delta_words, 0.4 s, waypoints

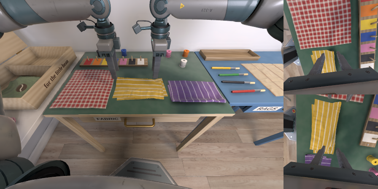R 65 317 417, 0 100 0, -1 0 100, 48. L -131 318 416, 1 100 0, -1 0 100, 51. Base. Camera 1192, 0 76 65, 100 0 0

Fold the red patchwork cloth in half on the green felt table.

R left 114 down 3 near 12 open 3 L left 114 down 2 near 12 tipaway 0
